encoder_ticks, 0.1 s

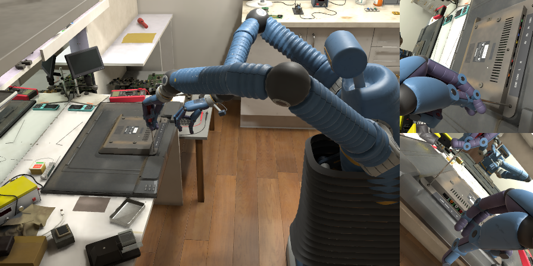R joints 141 31 -118 120 48 -63 98, 766 -14 87, 34 4 -94, 93 13 34, 35, tips 15 17 144, 24 66 142, 7 66 142, -8 32 70. L joints 156 26 -137 95 110 -36 20, 869 113 169, 11 13 -98, -82 57 -2, 0, tips 16 -48 143, 24 -37 140, 7 -46 142, -9 -36 58. Torso joints 118. Camera 533 1428 952, 10 -85 -52, -99 -10 -3
3653,2402,711,3411,2594,1334,3160,35,15,17,144,24,66,142,7,66,142,-8,32,70,3827,2341,490,3129,3299,1636,2273,0,16,-48,143,24,-37,140,7,-46,142,-9,-36,58,118

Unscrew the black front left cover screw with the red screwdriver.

3654,2402,712,3409,2596,1334,3159,35,15,17,144,24,66,142,7,66,142,-8,31,70,3881,2237,405,3134,3233,1587,2603,0,16,-75,134,18,-26,134,4,-26,132,-9,-36,58,117
